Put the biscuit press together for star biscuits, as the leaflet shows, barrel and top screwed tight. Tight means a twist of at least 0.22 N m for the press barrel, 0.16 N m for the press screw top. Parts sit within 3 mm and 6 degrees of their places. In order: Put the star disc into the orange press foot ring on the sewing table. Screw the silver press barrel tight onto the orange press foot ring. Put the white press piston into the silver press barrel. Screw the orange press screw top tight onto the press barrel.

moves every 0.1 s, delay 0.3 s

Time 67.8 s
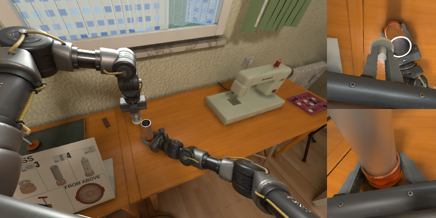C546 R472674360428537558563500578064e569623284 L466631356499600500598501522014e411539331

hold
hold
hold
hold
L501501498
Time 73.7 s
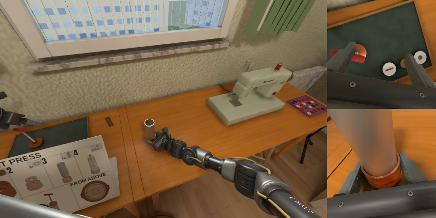C545 R479675363428537558563500578064e578623286 L336633350506590544599500486090e348561258

hold
L505498498
hold
hold
hold
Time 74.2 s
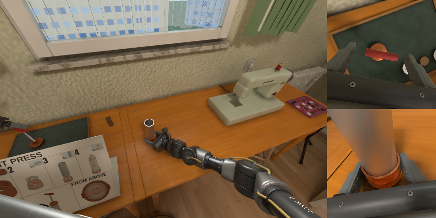C545 R480675363428537558563500578064e580623287 L323636348507590544599500483090e350560262

hold
L506503498
L507505498
L507511498
L505517498
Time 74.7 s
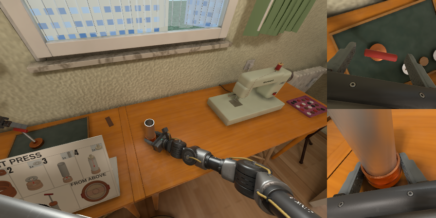C545 R480675363428537558563500578064e580623286 L323636348507590544599501483090e350560262

L504521498500499499500
L504521497
L505515497
L505508498
hold
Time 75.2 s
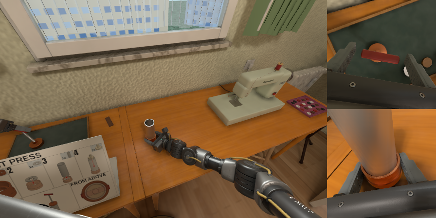C545 R479675363428537558563500578064e580623286 L323643348507590543599501483090e350560263

hold
hold
L505499497500499499468
hold
hold
hold
